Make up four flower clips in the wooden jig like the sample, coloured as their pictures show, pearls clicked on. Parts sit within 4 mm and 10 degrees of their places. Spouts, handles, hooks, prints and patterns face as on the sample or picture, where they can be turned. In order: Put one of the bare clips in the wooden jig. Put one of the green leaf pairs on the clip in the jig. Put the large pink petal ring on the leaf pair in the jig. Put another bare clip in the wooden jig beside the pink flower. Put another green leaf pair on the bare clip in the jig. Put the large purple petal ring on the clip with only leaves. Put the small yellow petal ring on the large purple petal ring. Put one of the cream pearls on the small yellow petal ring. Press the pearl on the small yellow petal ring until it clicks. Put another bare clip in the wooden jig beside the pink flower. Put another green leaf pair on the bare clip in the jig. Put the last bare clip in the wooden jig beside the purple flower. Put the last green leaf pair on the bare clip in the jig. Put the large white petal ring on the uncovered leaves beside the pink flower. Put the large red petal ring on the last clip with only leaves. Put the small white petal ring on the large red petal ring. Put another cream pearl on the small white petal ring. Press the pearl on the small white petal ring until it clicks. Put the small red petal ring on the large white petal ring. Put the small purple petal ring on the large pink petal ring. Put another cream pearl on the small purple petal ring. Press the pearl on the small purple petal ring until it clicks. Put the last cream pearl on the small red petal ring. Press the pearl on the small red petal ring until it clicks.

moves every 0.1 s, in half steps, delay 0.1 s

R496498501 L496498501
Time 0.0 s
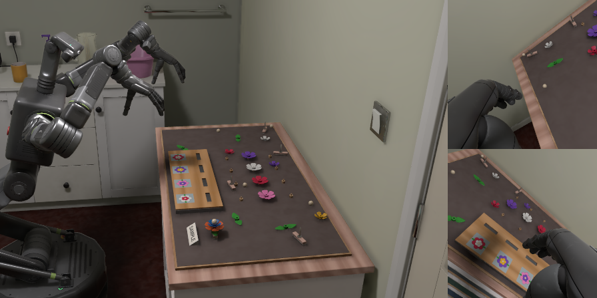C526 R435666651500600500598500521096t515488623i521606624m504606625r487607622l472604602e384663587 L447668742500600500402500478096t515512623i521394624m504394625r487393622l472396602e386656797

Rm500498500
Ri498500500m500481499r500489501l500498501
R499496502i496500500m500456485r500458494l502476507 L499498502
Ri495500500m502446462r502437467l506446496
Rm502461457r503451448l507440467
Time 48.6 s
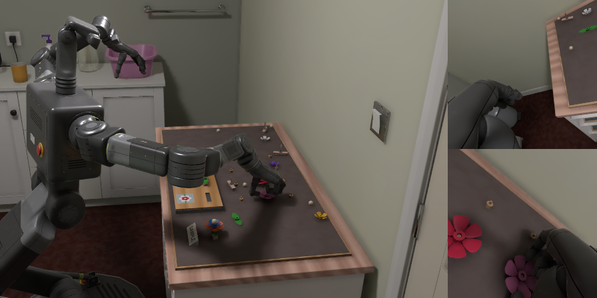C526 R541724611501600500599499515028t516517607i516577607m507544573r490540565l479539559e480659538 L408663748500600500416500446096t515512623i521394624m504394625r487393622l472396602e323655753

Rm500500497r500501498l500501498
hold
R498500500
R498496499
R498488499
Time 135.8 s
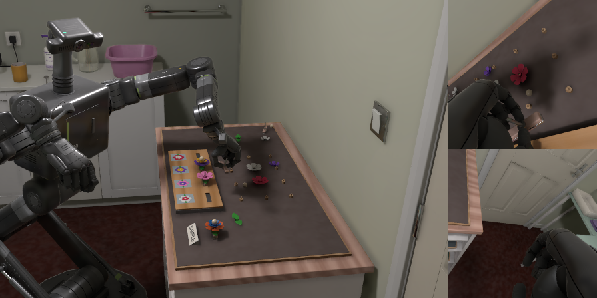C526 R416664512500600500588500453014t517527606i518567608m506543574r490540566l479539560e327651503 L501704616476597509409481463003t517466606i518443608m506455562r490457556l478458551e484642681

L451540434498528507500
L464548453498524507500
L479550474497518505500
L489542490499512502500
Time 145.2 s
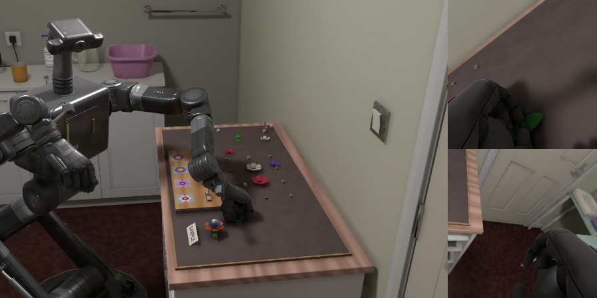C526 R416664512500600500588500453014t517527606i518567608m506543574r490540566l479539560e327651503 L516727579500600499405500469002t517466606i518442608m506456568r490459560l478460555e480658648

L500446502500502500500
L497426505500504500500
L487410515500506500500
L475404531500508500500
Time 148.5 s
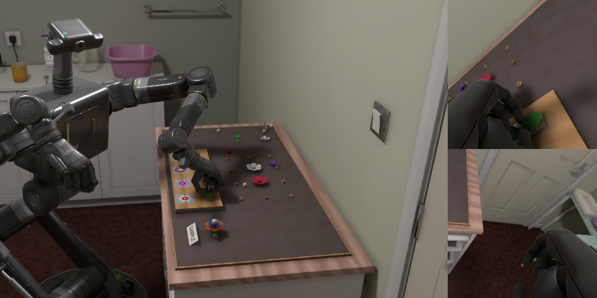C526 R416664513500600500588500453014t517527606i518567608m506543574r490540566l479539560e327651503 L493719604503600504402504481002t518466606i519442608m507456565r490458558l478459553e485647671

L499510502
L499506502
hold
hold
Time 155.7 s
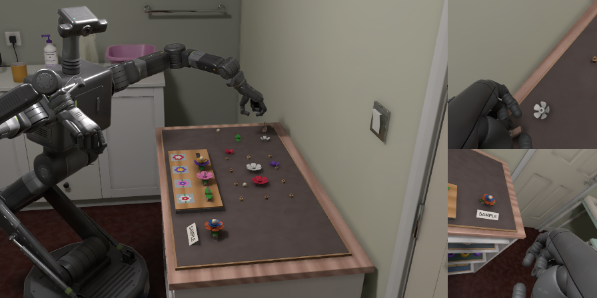C526 R411664563500600500589500455014t517527606i518567608m506543574r490540566l479539560e322651551 L537703738500600501401500516013t517472606i517434607m507456574r490460566l479461559e451656790

L549524575500512500500
L537536557500510500500
L524542539500510500500
L511540520e502500500
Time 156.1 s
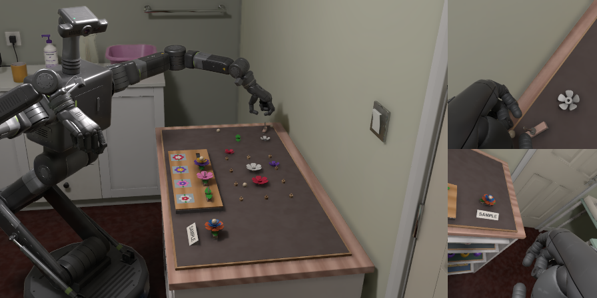C526 R411664563500600500589500455014t517527606i518567608m506543574r490540566l479539560e322651551 L545710750499600500403499524013t517472606i517434607m507456574r490460566l479461559e451658789

L504530509
L500514502
L500504500
hold
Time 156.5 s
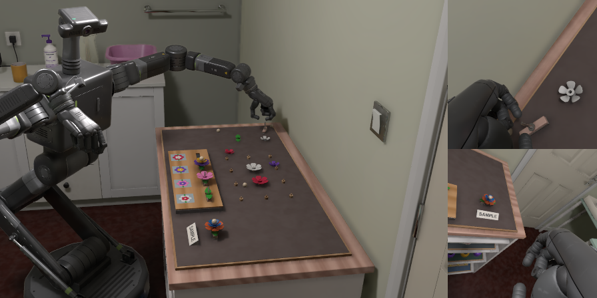C526 R411664563500600500589500455014t517527606i518567608m506543574r490540566l479539560e322652551 L546714751500600500403500525013t517472606i517434607m507456574r490460566l479461559e452658789

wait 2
L504512501
L509526502
L513532503
L513530503
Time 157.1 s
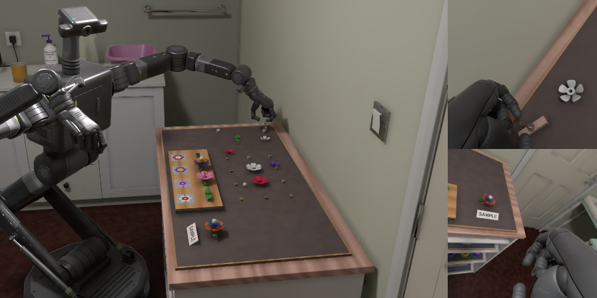C526 R411664563500600500589500455014t517527606i518567608m506543574r490540566l479539560e322652551 L547717751500600500403500525013t517472606i517434607m507456574r490460566l479461559e453658788

L513526503500500498500
L509526502
L505522503
L500518500
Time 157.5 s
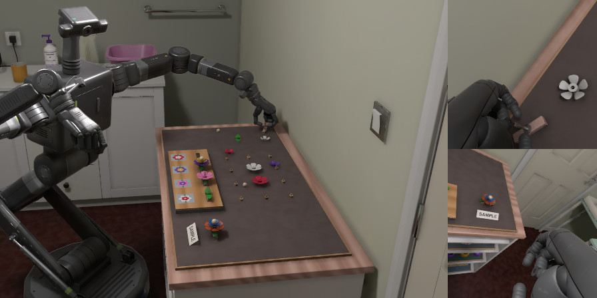C526 R411664563500600500589500455014t517527606i518567608m506543574r490540566l479539560e322652551 L550723752500600500403500525013t517472606i517434607m507456574r490460566l479461559e455659786

L500514500
L500510498
L498504500
hold
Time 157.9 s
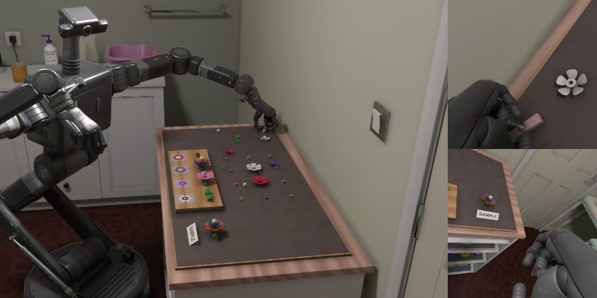C526 R411664563500600500589500455014t517527606i518567608m506543574r490540566l479539560e322652551 L550726752500600500403500525013t517472606i517434607m507456574r490460566l479461559e455660785

L498498500
hold
hold
Lt500495500i500505500
hold
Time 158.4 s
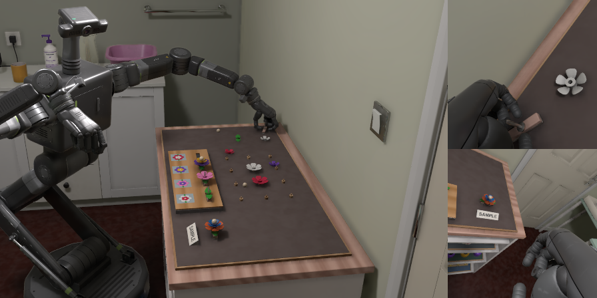C526 R411664563500600500589500455014t517527606i518567608m506543574r490540566l479539560e322652551 L550726752500600500403500525011t517471606i517435607m507456574r490460566l479461559e455660786

Li501505500
Li501505500
Lt500499500i500505500
Lt500498500i500505500
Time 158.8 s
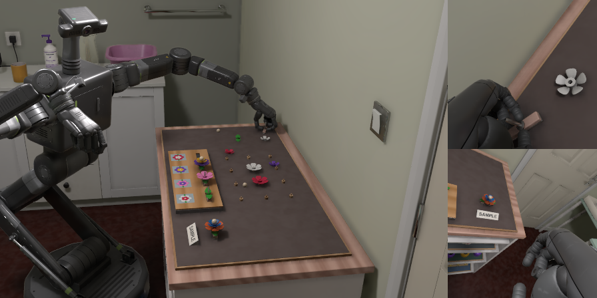C526 R411664563500600500589500455014t517527606i518567608m506543574r490540566l479539560e322652551 L550726752500600500403500525004t517467606i518441608m507456574r490460566l479461559e455660785

Lt501501500i500500499
Lt501498498i501502498m500500498r500500499l500500499
Lt501496497i501504497m500500497r500500497l500500497
Lt501495497m500500497l501500497
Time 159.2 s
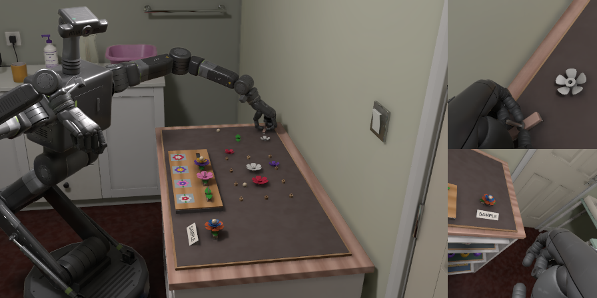C526 R411664563500600500589500455014t517527606i518567608m506543574r490540566l479539560e322652551 L550726752500600500403500525002t518466605i519442607m507456573r490460565l479461558e455660785

Lt500495498i501506498m500500497r500500497
Lm500500497r500500497l501499498
Lm500500497l500500498
Lm500500497r500500497l500500498
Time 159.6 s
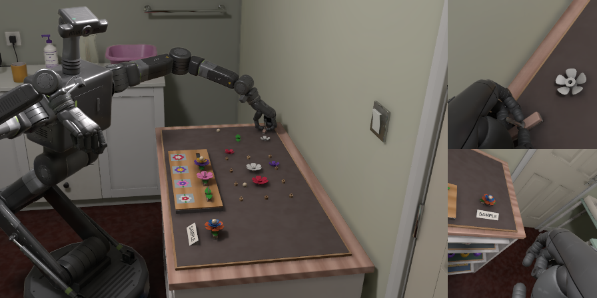C526 R411664563500600500589500455014t517527606i518567608m506543574r490540566l479539560e322652551 L550726752500600500403500525002t518466606i519442608m507456569r490460561l479460555e455660785

Lm500500497l500500498
L498496500m500500497r500499497l500499498
L498484500
L500470500500498500500m500499497l500499498
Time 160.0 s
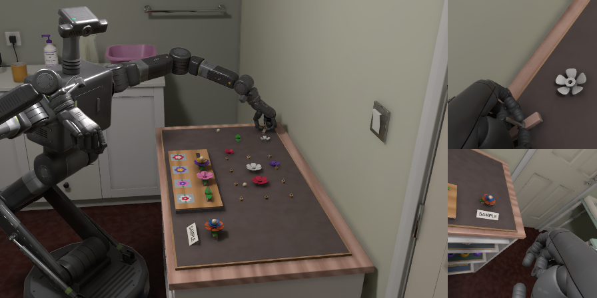C526 R411664563500600500589500455014t517527606i518567608m506543574r490540566l479539560e322652551 L550726752500600500403500525002t518466606i519442608m507456565r490459558l479460553e455660786

L500446498500496502500r499499498
L495430495501494504500
L481416480503492503500
L464414463505490505500r500498499l500499499
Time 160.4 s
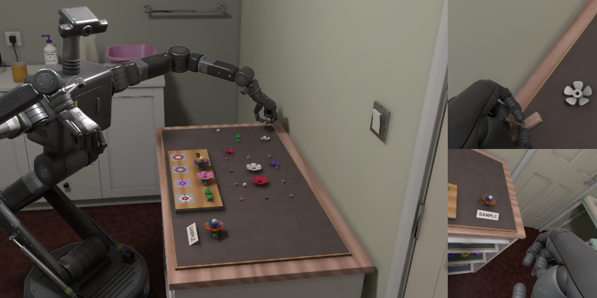C526 R411664563500600500589500455014t517527606i518567608m506543574r490540566l479539560e322652551 L549714751498600501402498521003t518466606i519442608m507455563r490459556l478459551e454657787

L445428441506490507500
L431452426506488509500e495482503
L422476418504488509500e500484500
L422488416504488507500e506484492
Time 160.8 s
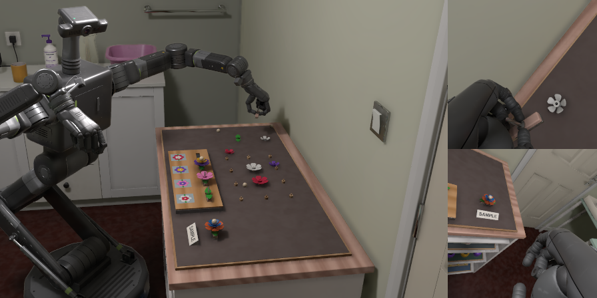C526 R411664563500600500589500455014t517527606i518567608m506543574r490540566l479539560e322651552 L536703737494600504401493513003t518466606i519442608m507455563r490457556l478458550e453654787

L422498416506490509500e511486485
L421498414506490509500e519484475
L419498413504488509500e523478470
L420500415504488507500
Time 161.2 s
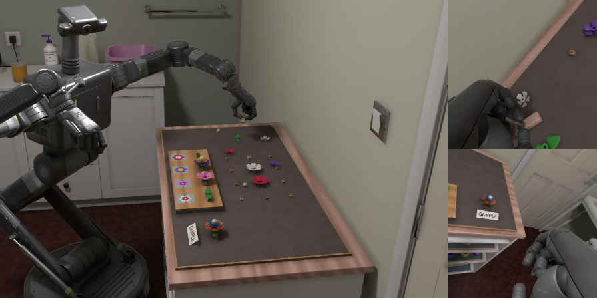C526 R411664563500600500589500455014t517527606i518567608m506543574r490540566l479539560e322652551 L520703721488599507401488505003t518466606i519442608m507455563r490457556l478458550e456651784

L421496414504488507500
L420498417506488509500
L420498415504488509500
L420500415504488509500e537468431
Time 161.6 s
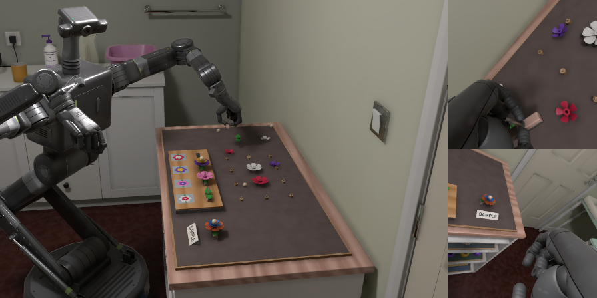C526 R411664563500600500589500455014t517527606i518567608m506543574r490540566l479539560e322651551 L504703704483598509402483496003t518466606i519442608m507455563r490457556l478458550e463646774

L420502417504488509500
L422506418506488507500
L425518421504490507500
L434534432504490507500
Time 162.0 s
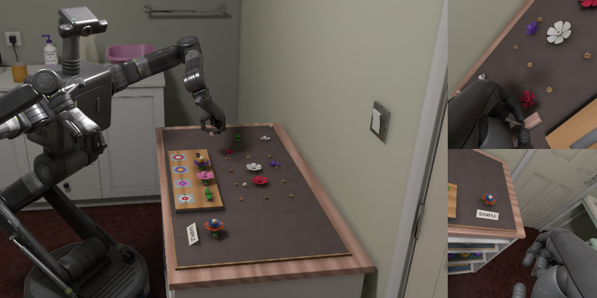C526 R411664563500600500589500455014t517527606i518567608m506543574r490540566l479539560e322652551 L489704687478597511403479488003t518466606i519442608m507455563r490457556l478458550e470641757

L451546450504490507500
L470550468503492505500
L484546485e511514469
L492536494500498502500e506508484
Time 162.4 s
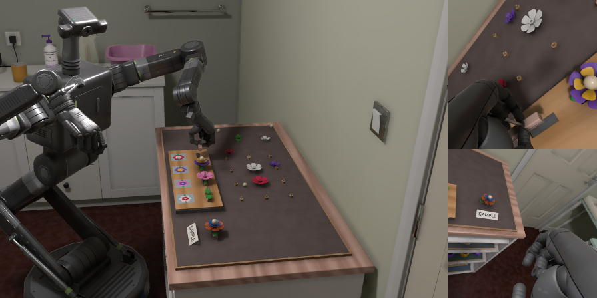C526 R411664563500600500589500455014t517527606i518567608m506543574r490540566l479539560e322651551 L481714679473596513405476482003t518466606i519442608m507455563r490457556l478458550e474643746

L498518500i501507496
hold
hold
hold
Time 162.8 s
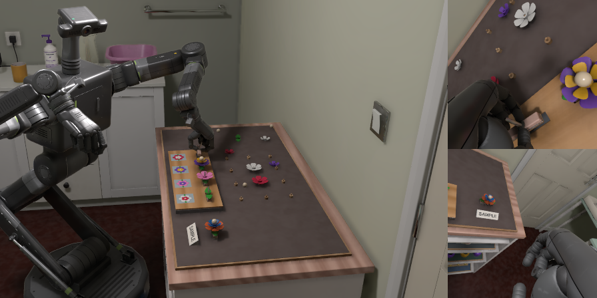C526 R411664563500600500589500455014t517527606i518567608m506543574r490540566l479539560e322651551 L481717679473595513405475482003t518466606i519442608m507455563r490457556l478458550e474644745

hold
hold
L499498504
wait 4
L499502502498500500500
L499508502498502500500
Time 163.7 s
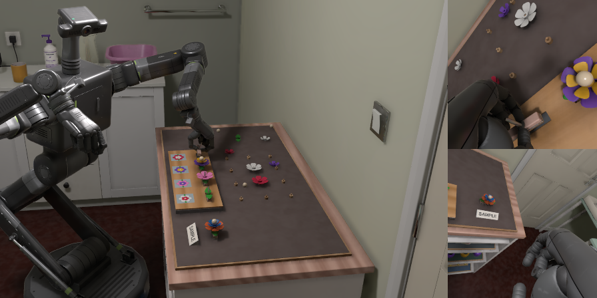C526 R411664563500600500589500455014t517527606i518567608m506543574r490540566l479539560e322651551 L481717679473595513405475482003t518466606i519442608m507455563r490457556l478458550e474644746

L499512502
L499512502500504502500
L499510502
L499506502
